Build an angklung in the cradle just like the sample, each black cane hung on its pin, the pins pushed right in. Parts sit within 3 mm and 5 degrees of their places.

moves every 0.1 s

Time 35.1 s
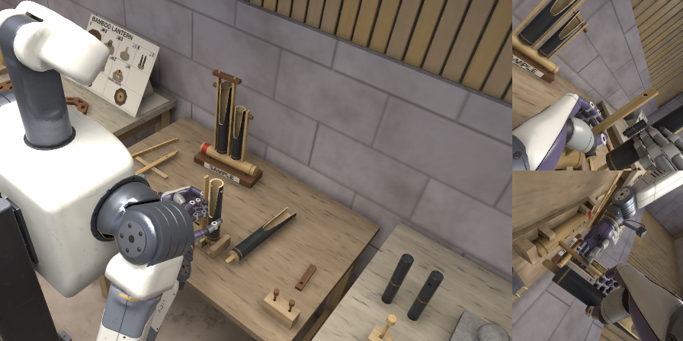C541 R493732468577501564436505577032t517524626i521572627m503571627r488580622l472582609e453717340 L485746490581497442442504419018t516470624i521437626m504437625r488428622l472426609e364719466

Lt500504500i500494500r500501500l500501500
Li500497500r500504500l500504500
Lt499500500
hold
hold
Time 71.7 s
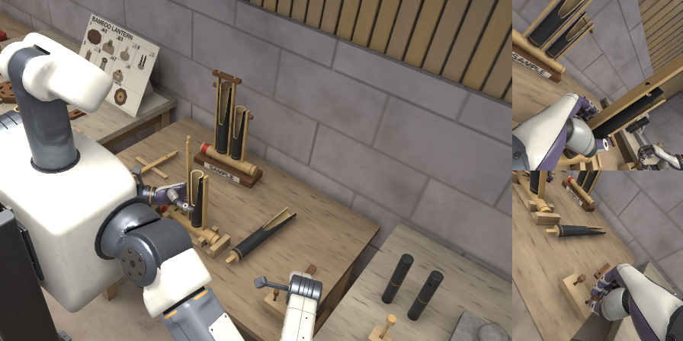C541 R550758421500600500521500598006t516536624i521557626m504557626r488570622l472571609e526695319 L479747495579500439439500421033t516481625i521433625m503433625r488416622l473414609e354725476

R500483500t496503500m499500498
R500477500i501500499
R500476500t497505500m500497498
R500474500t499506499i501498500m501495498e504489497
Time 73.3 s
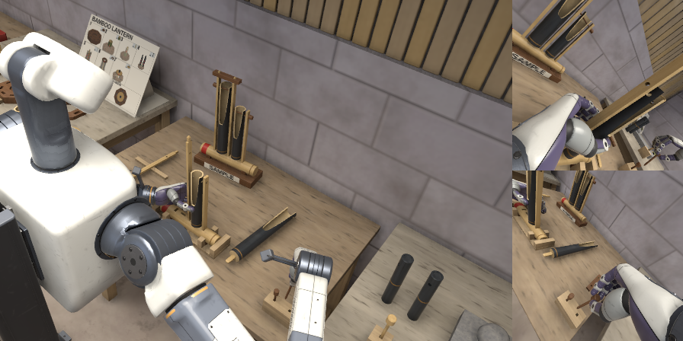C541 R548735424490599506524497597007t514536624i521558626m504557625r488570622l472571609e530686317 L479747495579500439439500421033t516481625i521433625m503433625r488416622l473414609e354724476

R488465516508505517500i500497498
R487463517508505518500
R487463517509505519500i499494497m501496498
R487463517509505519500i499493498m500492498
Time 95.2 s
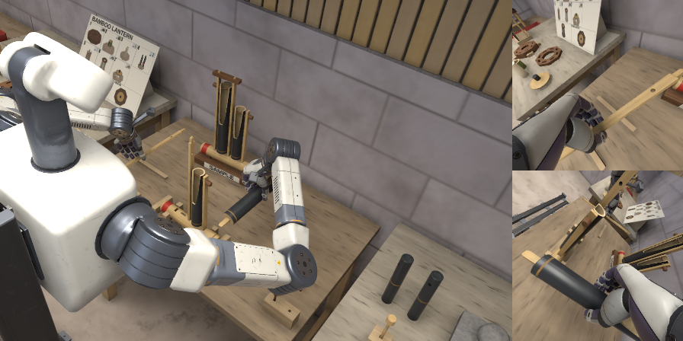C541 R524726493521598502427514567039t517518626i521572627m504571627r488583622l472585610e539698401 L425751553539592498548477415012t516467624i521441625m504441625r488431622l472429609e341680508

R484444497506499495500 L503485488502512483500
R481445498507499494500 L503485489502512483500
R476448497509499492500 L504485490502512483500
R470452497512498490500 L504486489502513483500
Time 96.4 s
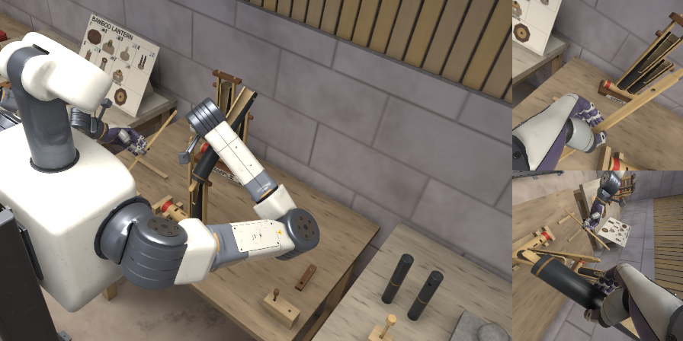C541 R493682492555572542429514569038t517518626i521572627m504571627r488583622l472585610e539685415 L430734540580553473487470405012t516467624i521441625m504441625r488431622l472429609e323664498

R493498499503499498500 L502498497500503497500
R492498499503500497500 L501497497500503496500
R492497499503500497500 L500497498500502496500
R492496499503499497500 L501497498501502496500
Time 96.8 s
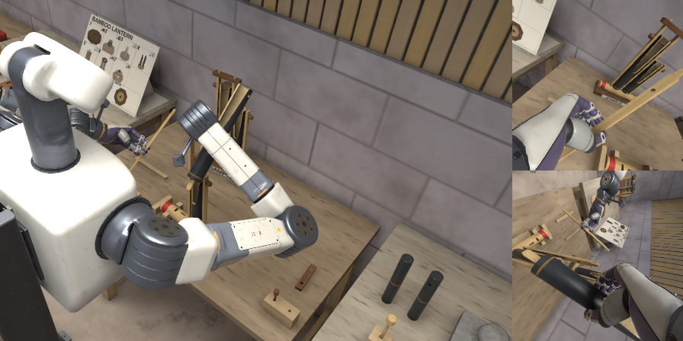C541 R490680492558568545429514570038t517518626i521572627m504571627r488583622l472585610e538685417 L431733539582549470483471406012t516467624i521441625m504441625r488431622l472429609e323663498

R493497499503499498500 L502498498501502497500e503493506
R493497499503500498500 L502497498500503497500e505490506
R490497499504500497500 L502495498500503495500e504488508
R482497498508499493500 L501494495501506492500e504490507
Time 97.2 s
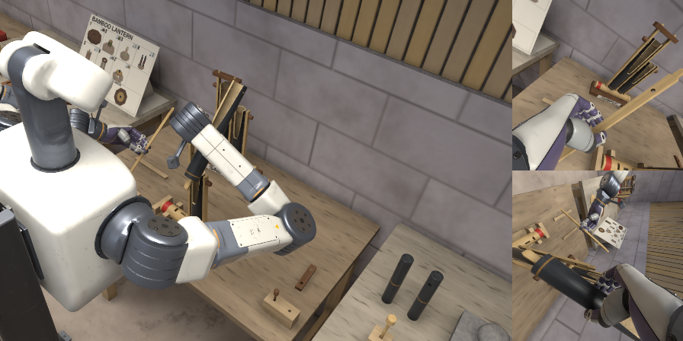C541 R488679492559565548429513570038t517518626i521572627m504571627r488583622l472585610e537684419 L431732538583546468479473406012t516467624i521441625m504441625r488431622l472429609e324660500

R474496497511498491500 L502491494502508489500e504492506
R468499497513498489500 L504489491502511486500
R466504497514498488500 L505488489502512485500
R464514497515498487500 L506487488502513484500
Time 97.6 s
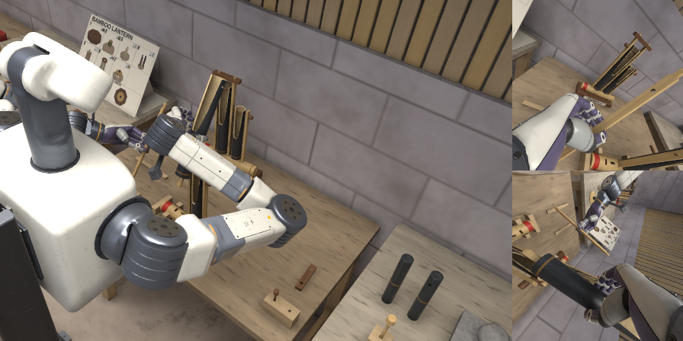C541 R476678492567546559430512570038t517518626i521572627m504571627r488583622l472585610e532685425 L433727534585531457462480410012t516467624i521441625m504441625r488431622l472429609e326658502

R463524496515498487500 L506487489502512483500
R466536496514498488500 L507487490502512483500
R471546497513498489500e483519503 L506486490502512483500
R477553498510499491500e486522498 L506487491502512485500
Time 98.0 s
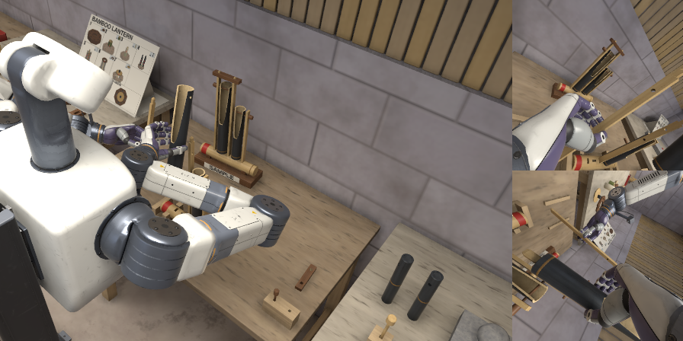C541 R464688492571525566430512571038t517518626i521572627m504571627r488583622l472585610e524691428 L435722530582516445446491416012t516467624i521441625m504441625r488431622l472429609e331660506

R481556498509499493500e486523495 L506489492501510487500
R484556499507499494500 L504493495501506491500
R486555501507498494500
R493548508506498495500 L500499499
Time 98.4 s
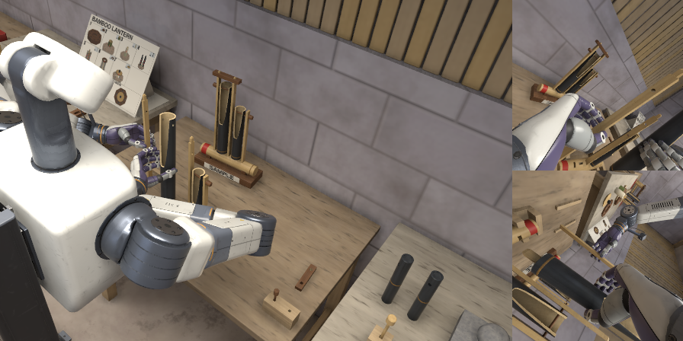C541 R457709492572509569430511571038t517518626i521572627m504571627r488583622l472585610e518700426 L436718527577504436436501423012t516467624i521441625m504441625r488431622l472429609e335662508

R502541517504499496500e496508496
R511529524502500498500e502500499
R515519526501500499500e505496500
R516511524e507494500
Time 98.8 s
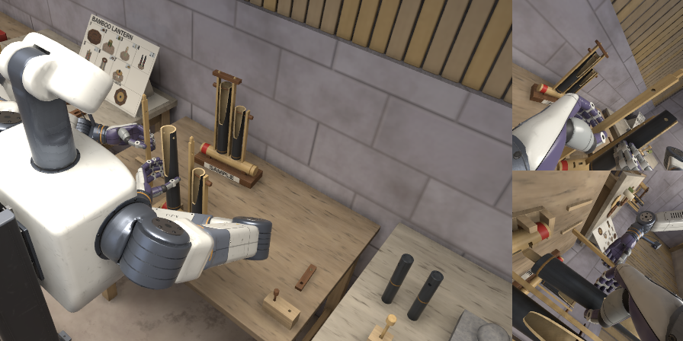C541 R459724500572502570431511571038t517518626i521572627m504571627r488583622l472585610e518702425 L436718527577504436436501423012t516467624i521441625m504441625r488431622l472429609e335662508

R514506520
R509502512
R504501505
R501500501
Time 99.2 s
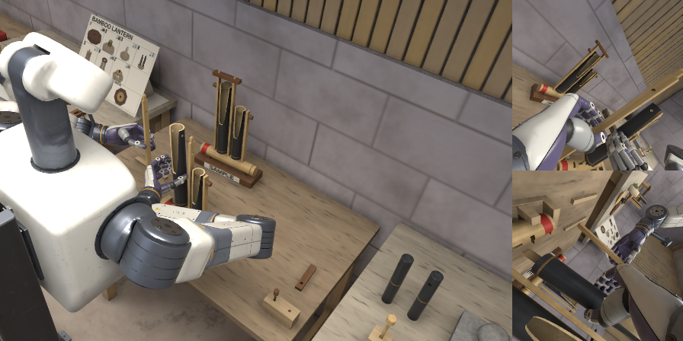C541 R463726505572502570430511571038t517518626i521572627m504571627r488583622l472585610e519700425 L436718527577504436436501423012t516467624i521441625m504441625r488431622l472429609e335662508

hold
hold
R501504500
R502508500
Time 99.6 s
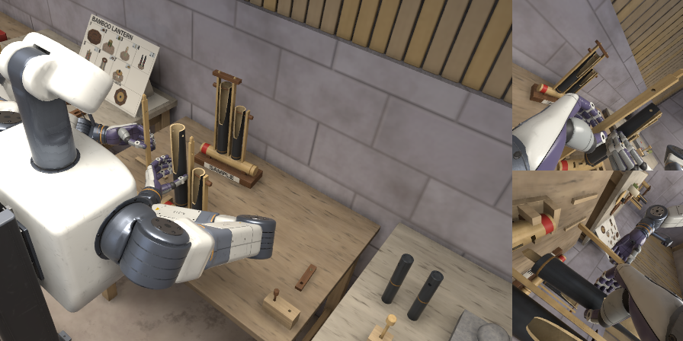C541 R463726505571502570430511571038t517518626i521572627m504571627r488583622l472585610e519700425 L436718527577504436436501423012t516467624i521441625m504441625r488431622l472429609e335662508

R502511499
R501510499
R501510499500499500500
R501510499
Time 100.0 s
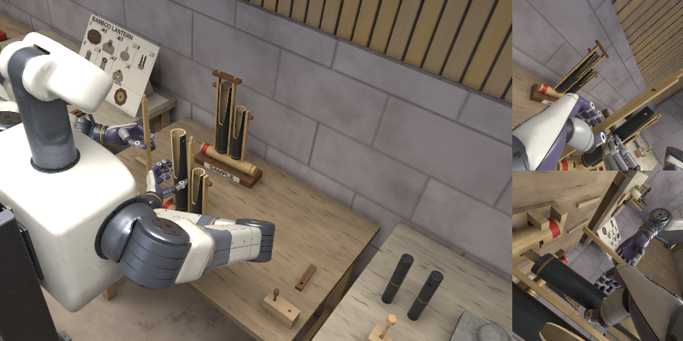C541 R464730505571502570430511571038t517518626i521572627m504571627r488583622l472585610e519702424 L436718527577504436436501423012t516467624i521441625m504441625r488431622l472429609e335662508

R500512498501499499500
R499514498501499499500e498503499
R499514498
R500512499500499499500
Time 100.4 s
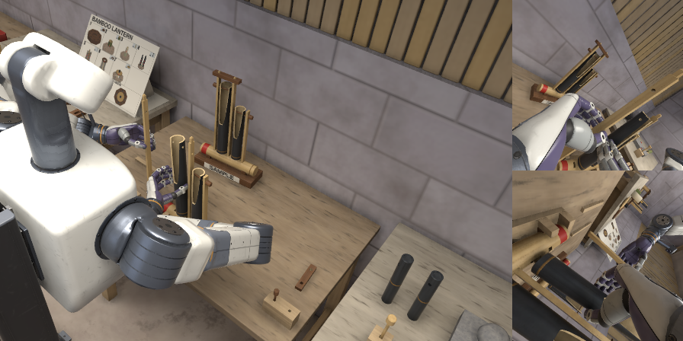C541 R464735504570500571429511570038t517518626i521572627m504571627r488583622l472585610e518704423 L436718527577504436436501423012t516467624i521441625m504441625r488431622l472429609e335662508

R500508499
R500503499500499500500
hold
hold
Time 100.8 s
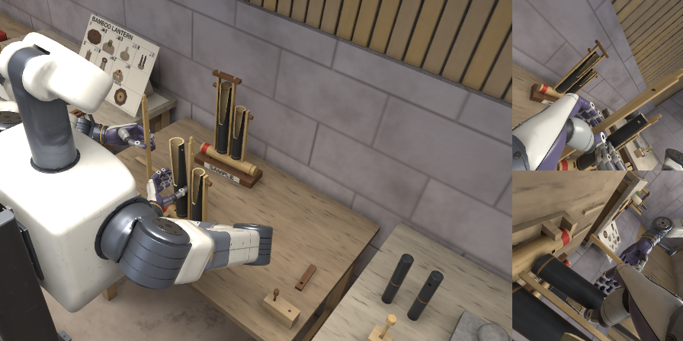C541 R464737504570500572429511569038t517518626i521572627m504571627r488583622l472585610e518704423 L436718527577504436436501423012t516467624i521441625m504441625r488431622l472429609e335662508

hold
Rt500509499i500496499m500496499
Rt501500500i500499500m500499500
Rt500498500i500502500m500502500r500502500l500502500
Rt500496500i500504500m500504500r500505500l500504500
Rt499492499i500512499m500510499r500511500l500509498
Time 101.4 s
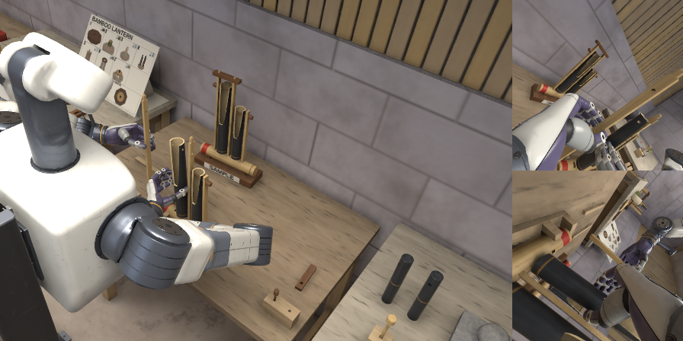C541 R464737504570500572429511569043t517515626i521574627m504573627r488585622l472587610e518704423 L436718527577504436436501423012t516467624i521441625m504441625r488431622l472429609e335662508

Rt499493499i500509499r500508500
Rt498497499i500505499m500505499r500501500l500502499
Rt498499499i500499499r500494499l500497501
R500500500t498500499r500491500l500496501
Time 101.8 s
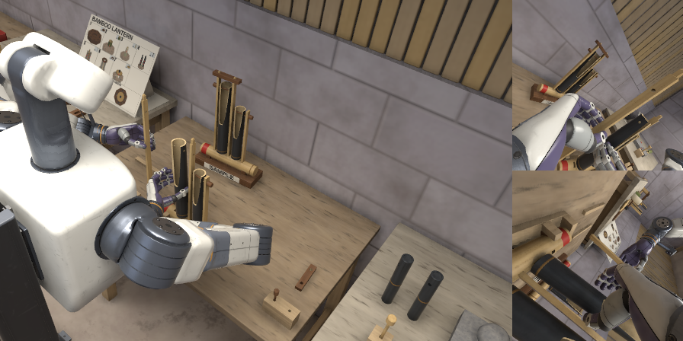C541 R464737504570500572429511569055t516512625i521582626m504581626r488589622l473590609e518704423 L436718527577504436436501423012t516467624i521441625m504441625r488431622l472429609e335662508

R499500500m500499500r500491500l499497500
R498500500t499500499i500499500l500493500
R497500499r500497500l500494500
R496500497t500501500l500499499
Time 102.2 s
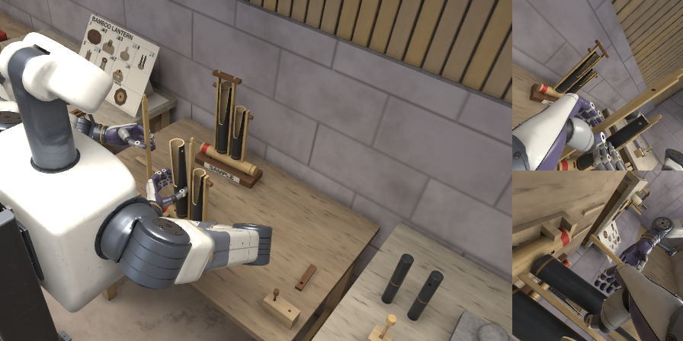C541 R463737504570500572429511569054t515512624i521580625m504580626r488581622l473581610e518705423 L436718527577504436436501423012t516467624i521441625m504441625r488431622l472429609e335662508

R496500495
R495500494
R495500494l500501499
R493499491
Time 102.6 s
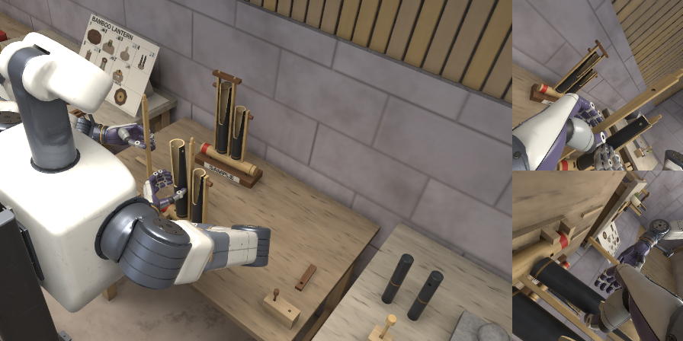C541 R461737502570500572429511569053t515512624i521580625m504580626r488581622l473583610e517706422 L436718527577504436436501423012t516467624i521441625m504441625r488431622l472429609e335662508

R492496486
R489493479t500501500e497504499
R487490473e497507496
R485488470e495515487
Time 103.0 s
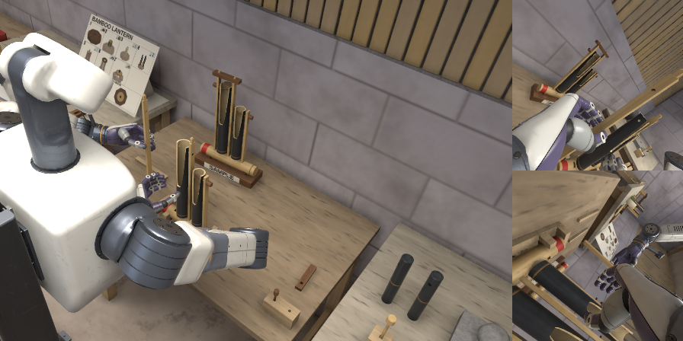C541 R457735495569500572428511569052t515513624i521580625m504580626r488581622l473583609e516707421 L436718527577504436436501423012t516467624i521441625m504441625r488431622l472429609e334662508

R485487469e494518483
R487488472e494513488
R490491479e494508495
R494495488e496504499
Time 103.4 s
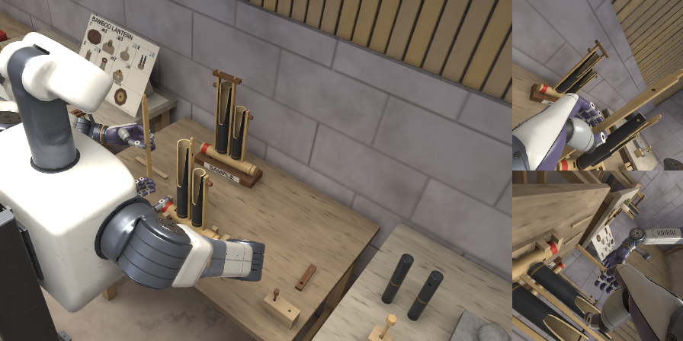C541 R452731485569500572428511569052t515513624i521580625m504580626r488581622l473583609e514713417 L436717527577504436436501423012t516467624i521441625m504441625r488431622l472429609e335662508

R497498495
hold
hold
hold
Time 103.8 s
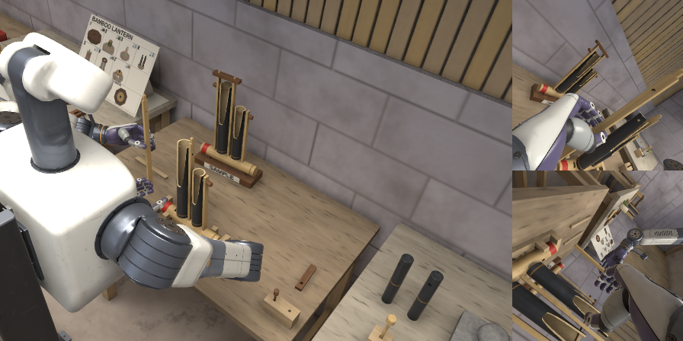C541 R450730483570500572429511569052t515513624i521580625m504580626r488581622l473583609e513713417 L436718527577504436436501423012t516467624i521441625m504441625r488431622l472429609e335662508

L509501494
L518502488
L526503482499501500500
L528503481
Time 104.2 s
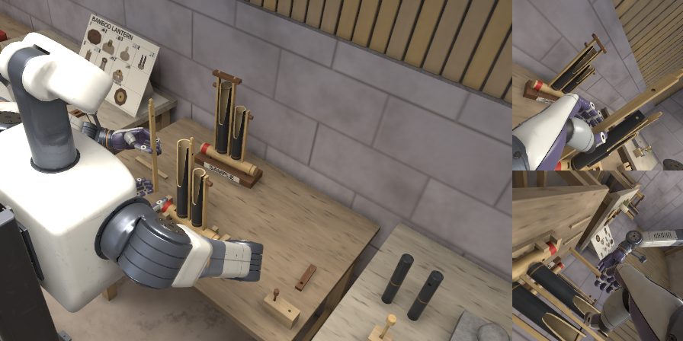C541 R450730483570500572429511569052t515513624i521580625m504580626r488581622l473583609e513713417 L443718522577503436436501423012t516467624i521441625m504441625r488431622l472429609e337664509

L529503479
L528503479
L528502479
L528503480
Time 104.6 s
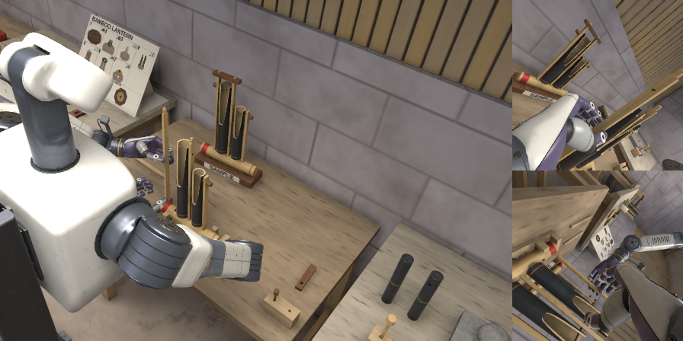C541 R450730483570500572429511569052t515513624i521580625m504580626r488581622l473583609e513713417 L454719513577503436436501423012t516467624i521441625m504441625r488431622l472429609e341667512

L524503483
L518502488
L509501493
hold
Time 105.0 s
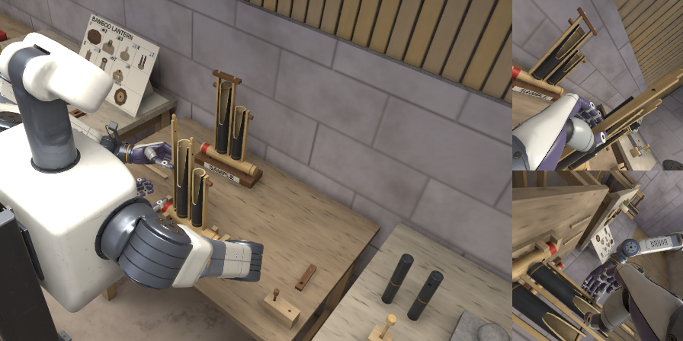C541 R450730483570500572429511569052t515513624i521580625m504580626r488581622l473583609e513713417 L460720508576503436436501423012t516467624i521441625m504441625r488431622l472429609e345670513

hold
hold
hold
L501504501
L503508501
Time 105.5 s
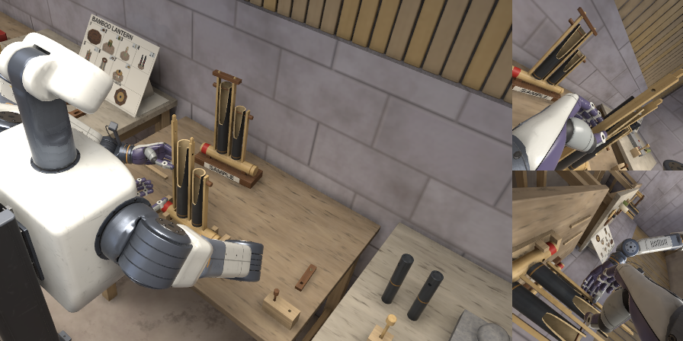C541 R450730483570500572429511569052t515513624i521580625m504580626r488581622l473583609e513713417 L460721509577503436436501423012t516467624i521441625m504441625r488431622l472429609e345671513

L503510501
L502510501
L500510500
L499511499
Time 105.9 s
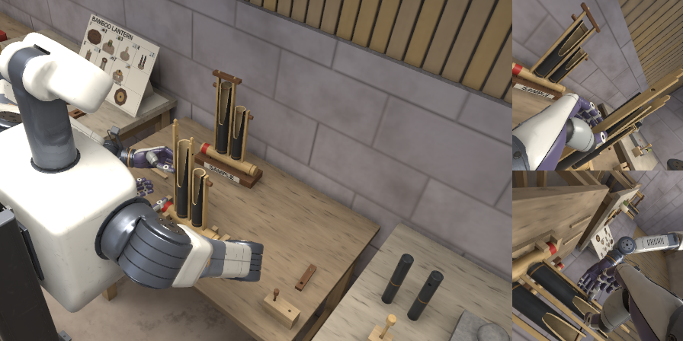C541 R450730483570500572429511569052t515513624i521580625m504580626r488581622l473583609e513713417 L461725509577503436436500423012t516467624i521441625m504441625r488431622l472429609e347673514

L499512500500499500500
L500513500500498499500
L500514500
L499513499500498500500
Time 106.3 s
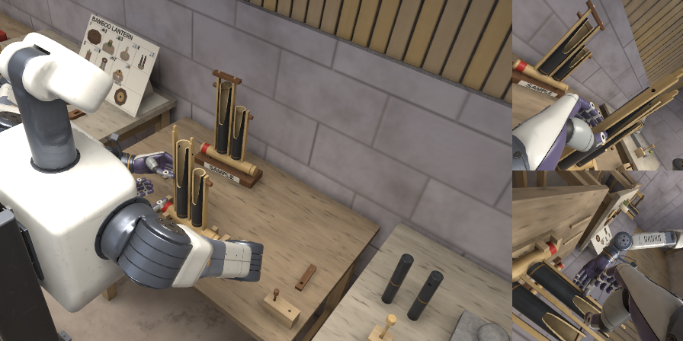C541 R450730483570500572429511569052t515513624i521580625m504580626r488581622l473583609e513713417 L460730509578503437437501422012t516467624i521441625m504441625r488431622l472429609e349676514

L500508500
Le504500502
hold
hold
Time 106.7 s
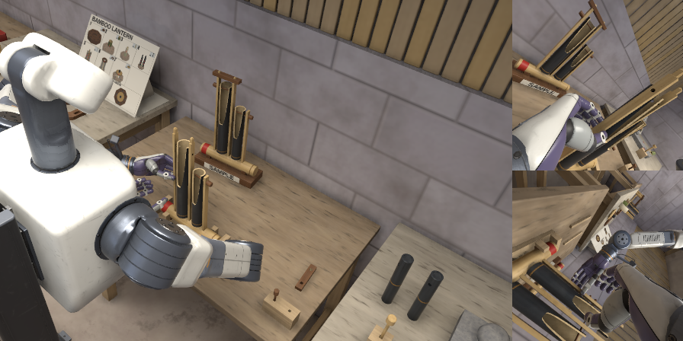C541 R450730483570500572429511569052t515513624i521580625m504580626r488581622l473583609e513713417 L461732509578503438438501422012t516467624i521441625m504441625r488431622l472429609e350677514

hold
Lt499499500i500500501m500500501
Lt499500500i500501500m500501500
Lt500502500i500498500m500498500r500498500l500498500
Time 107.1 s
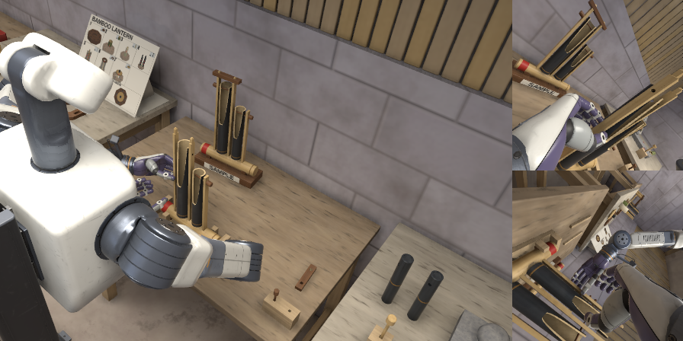C541 R450730483570500572429511569052t515513624i521580625m504580626r488581622l473583609e513713417 L460732509578503438438501422014t515468625i521440625m504440626r488431622l472429609e350677514

Lt500504500i500496499m500496499r500495500l500495500
Lt500506500i500493500m500492500r500495500l500495500
Lm500493500r500499500l500499500
Li500496501r500504500l500504500
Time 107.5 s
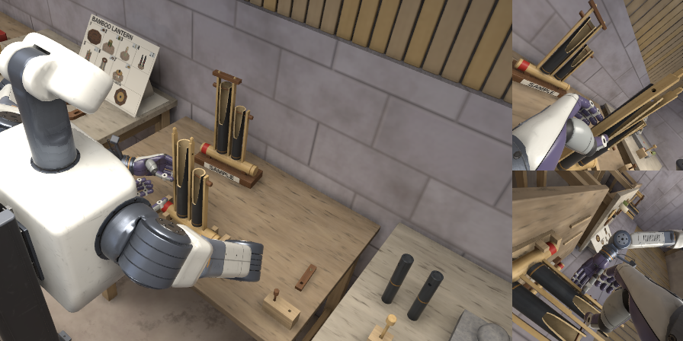C541 R450730483570500572429511569052t515513624i521580625m504580626r488581622l473583609e513713417 L460732509578503438438501422026t515474625i522433625m504432625r488427622l472426609e350677514

hold
hold
hold
L499500500
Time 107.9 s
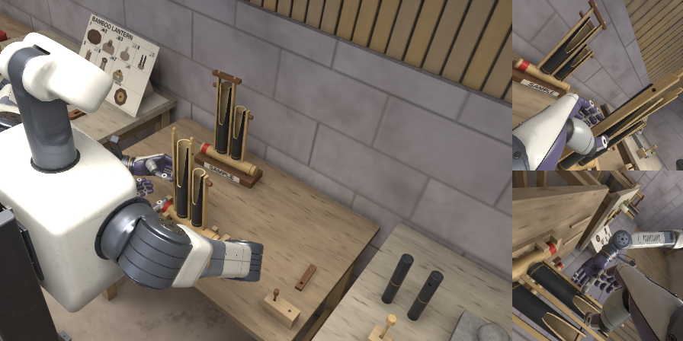C541 R450730483570500572429511569052t515513624i521580625m504580626r488581622l473583609e513713417 L460732509578503438438501422028t515475625i522432626m504432625r488431622l472429609e350677514

hold
L495500503
L490500508
L482499513
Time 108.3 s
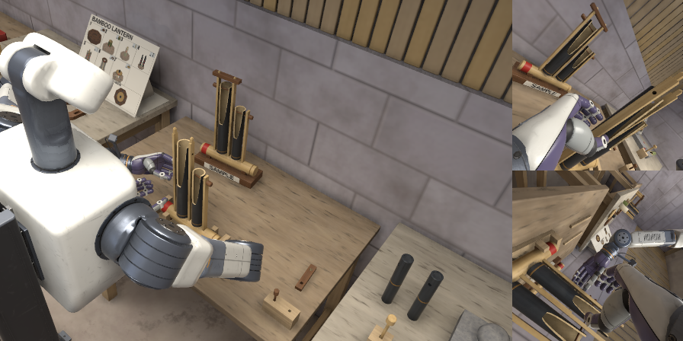C541 R450730483570500572429511569052t515513624i521580625m504580626r488581622l473583609e513713417 L458732511578503438438501422028t515475625i522432626m504432625r488431622l472429609e349676514

L477499517
L476499517
L480500515
L486499510
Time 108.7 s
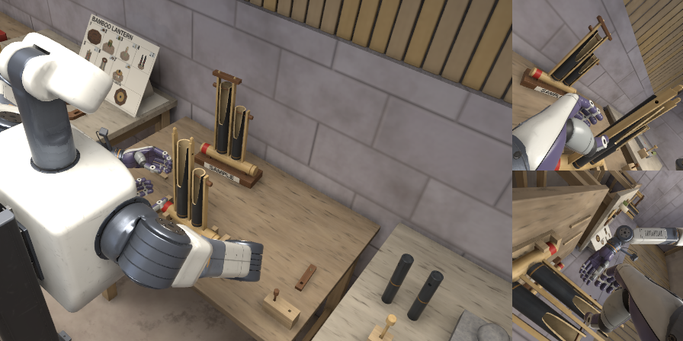C541 R450730483570500572429511569052t515513624i521580625m504580626r488581622l473583609e513713417 L450731517578503438438501422028t515475625i522432626m504432625r488431622l472429609e345673513

hold
L498500501
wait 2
R500498500 L500498500
R500491500e500491500 L500491500e502490501
